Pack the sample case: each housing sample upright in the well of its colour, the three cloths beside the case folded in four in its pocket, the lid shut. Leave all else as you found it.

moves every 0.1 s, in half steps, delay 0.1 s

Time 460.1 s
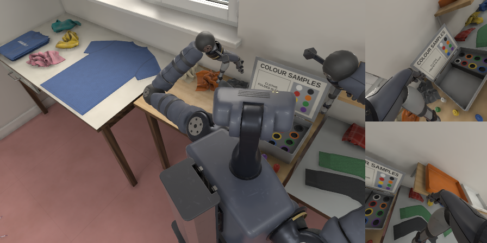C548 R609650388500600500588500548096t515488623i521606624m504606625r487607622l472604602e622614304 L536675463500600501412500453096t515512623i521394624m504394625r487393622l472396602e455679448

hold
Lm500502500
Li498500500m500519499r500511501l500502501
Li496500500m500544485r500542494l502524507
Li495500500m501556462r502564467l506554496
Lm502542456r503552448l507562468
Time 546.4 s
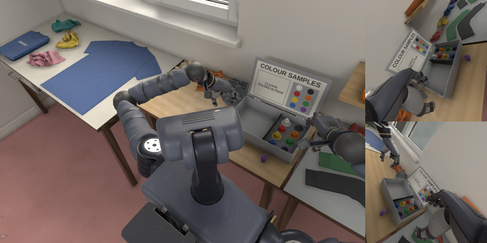C548 R591674375504595529507470595076t515504625i521596626m504594625r488594622l472595607e629651270 L525696446499600509402501478045t515483625i524423626m506423625r490460566l478461560e427672433

R493512507508480497500t500498499i500498499m500497500r500497500l500498501 L432486535496474499500
R494514509510480496500t500498499i500500499m500499500 L434486533496472499500
R494514509510480496500t500510500i500500501m500496500r500497500l500498501 L434486533496472499500t500501500i500499500m500499500
R494512506507480496500t500501500i500497500m500498500 L435486532497474500500
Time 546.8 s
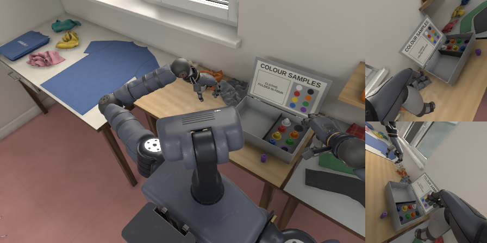C548 R590677377502593536492464593072t515505624i521595626m504590625r488591622l472593608e629654267 L510693453498600506409501459046t515483625i524423626m506423626r490460566l478461560e415668426

R494512506507482496500t500499500m500498500r500497500l500497501 L435486532499474499500
R494514509508482497500t500498500i500503499 L434486530497472497500
R493514507508480497500t501509500i500502501m500497500 L434488530497472497500t501501500i500499500m500499500
R493512507510480496500t500501500i500496500m500498500r500498500l500498500 L434490530496474499500
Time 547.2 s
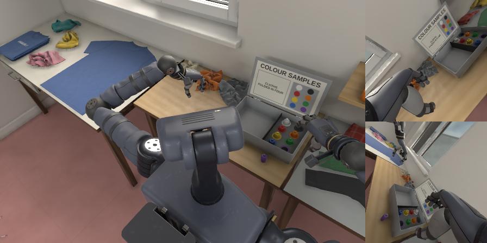C548 R588679379499591541478459589069t515508624i521594626m504588625r488588622l472590609e629657266 L496690460499600503419501442047t514484625i524422626m506422626r490460566l478461560e406664418

R496512507508482497500i500491500l500499500 L439492527497476500500
R499508504504488499500t500504500i500499500m500498500e499492496 L463494517499484499500t500501500
Rt501516498i500497500m500495499e497478494 L487498507500494500500
Rt500498500i500498499m499500500e496474496
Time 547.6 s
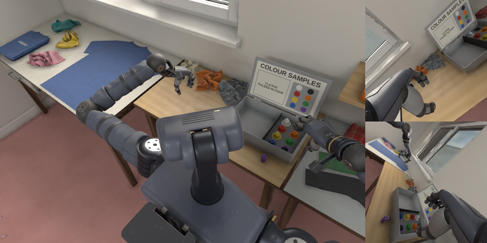C548 R587681380496589545468456584060t515512625i521590626m504585625r488587622l472588609e629658265 L486688465500600501428501431049t515485625i524421626m506421626r490460566l478461560e400661411

Ri500500499m500502500e496474496
R496502501t499489500i500498499m500502500r500499500l500499500e496468499 L497498500500498500500
R487506504504492499500t500496500e490446504 L482496507499492499500
R490508504506490497500m500499500r500498500l500499500e483422500 L466496514499486499500
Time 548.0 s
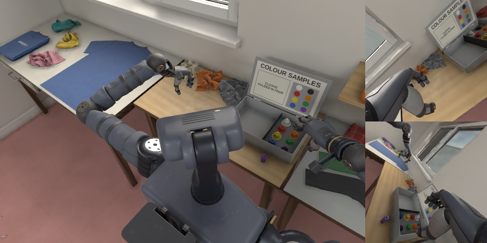C548 R587682380496589546467456583062t515509624i521587625m504585625r488586622l472588609e628652265 L485688465499600501429500430049t515485625i524421626m506421626r490460566l478461560e400661411

R501504501i500498500l500499500e482432499 L466496514499486499500
R506502500501500499500e487462499 L476498510499490499500
Re496486499 L487498504
hold
